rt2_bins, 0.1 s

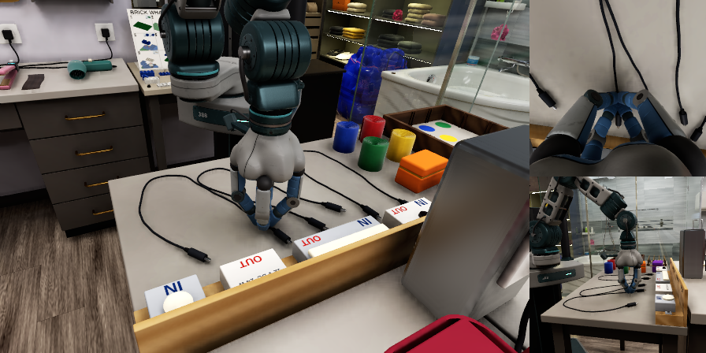R 495 238 20, 0 0 -100, -17 99 0, 0, tips 0 -9 159, 10 0 159, 0 9 158, -10 0 159. Base. Camera 908 334 360, -83 -20 -53, -26 96 5

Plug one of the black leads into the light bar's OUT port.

0 128 128 128 128 128 128 226 128 128 127 130 128 128 128 130 128 126 128 128 128 128 128
